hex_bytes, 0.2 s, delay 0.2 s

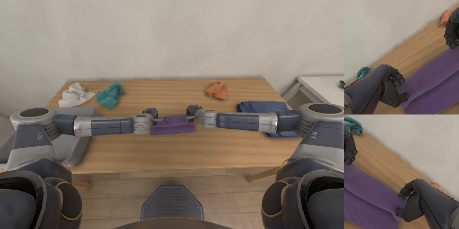R 104 562 417, -11 98 16, -11 -17 98, 26, tips 15 26 125, 21 67 125, 4 67 125, -13 67 122, -28 69 109. L -98 563 398, 8 98 18, 5 17 -98, 25, tips 15 -27 124, 21 -67 125, 4 -66 125, -13 -67 122, -28 -69 109. Base. Head 0 52. Camera 1425, 0 79 62, 100 0 0

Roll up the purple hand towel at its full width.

800800800800800800BC38008008008008008008008008008008008008008008008058037FA7F47FC809BD7800800800800800800800800800800800800800800800800800800800800
